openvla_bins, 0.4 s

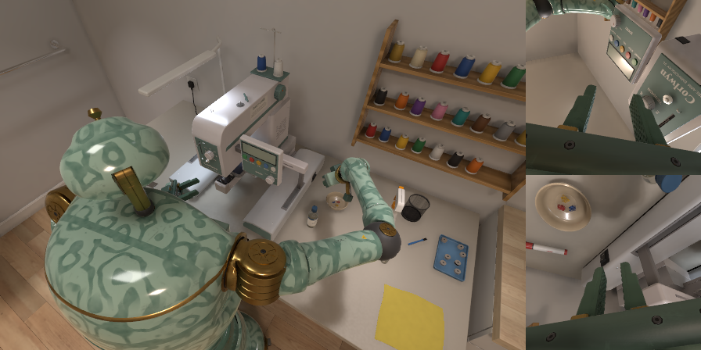R 265 28 1080, -18 22 96, -93 27 -24, 20. L -240 42 946, 89 -37 -26, -11 -73 67, 44. Base. Camera 1014, -1 -67 -74

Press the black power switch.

128 128 128 128 128 128 46 128 128 128 128 128 128 101 147 52 164
